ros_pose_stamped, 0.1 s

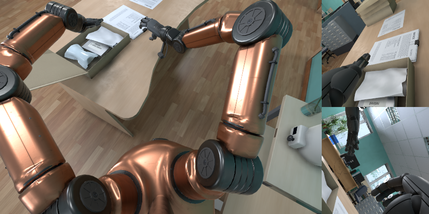R 668 -115 922, 65 29 -70, 52 50 69, 52, tips 13 7 105, 17 71 105, 4 72 105, -11 72 102. L 700 100 920, 3 -24 -97, -99 10 -6, 24, tips 47 -88 62, 23 -121 81, 4 -129 86, -15 -122 81. Camera 40 -16 1401, 43 -12 -90, -26 -97 0
right_pose: {position: {x: 0.6675, y: -0.1148, z: 0.9221}, orientation: {x: 0.402, y: 0.829, z: 0.296, w: 0.250}}
right_gripper: {position: 0.0517}
right_thumb: {thumb_x: 0.0126, thumb_y: 0.0072, thumb_z: 0.1045}
right_index: {index_x: 0.0172, index_y: 0.0712, index_z: 0.1051}
right_middle: {middle_x: 0.0035, middle_y: 0.0717, middle_z: 0.1050}
right_ring: {ring_x: -0.0110, ring_y: 0.0721, ring_z: 0.1017}
left_pose: {position: {x: 0.7001, y: 0.1002, z: 0.9204}, orientation: {x: 0.665, y: -0.737, z: 0.099, w: 0.068}}
left_gripper: {position: 0.0245}
left_thumb: {thumb_x: 0.0468, thumb_y: -0.0875, thumb_z: 0.0621}
left_index: {index_x: 0.0229, index_y: -0.1207, index_z: 0.0815}
left_middle: {middle_x: 0.0035, middle_y: -0.1285, middle_z: 0.0861}
left_ring: {ring_x: -0.0149, ring_y: -0.1219, ring_z: 0.0815}

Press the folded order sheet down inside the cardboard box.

right_pose: {position: {x: 0.6677, y: -0.1147, z: 0.9219}, orientation: {x: 0.402, y: 0.829, z: 0.296, w: 0.250}}
right_thumb: {thumb_x: 0.0127, thumb_y: 0.0074, thumb_z: 0.1049}
left_pose: {position: {x: 0.6928, y: 0.1373, z: 0.9577}, orientation: {x: 0.612, y: -0.786, z: 0.083, w: 0.041}}
left_gripper: {position: 0.0242}
left_thumb: {thumb_x: 0.0469, thumb_y: -0.0878, thumb_z: 0.0623}
left_index: {index_x: 0.0225, index_y: -0.1205, index_z: 0.0817}
left_middle: {middle_x: 0.0035, middle_y: -0.1286, middle_z: 0.0860}
left_ring: {ring_x: -0.0149, ring_y: -0.1213, ring_z: 0.0823}
